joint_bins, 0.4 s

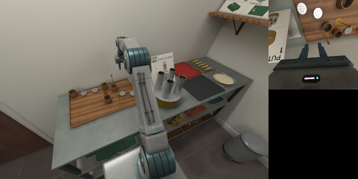R joints 8 43 0 62 1 64 -5, 733 -89 1060, 20 0 -98, 5 100 1, 33. Torso joints 530. Base. Head -23 44. Camera -1 118 1545, 66 -28 -70, -39 -92 0

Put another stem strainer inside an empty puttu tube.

108 165 130 77 124 131 136 77 128 128 128 128 128 128
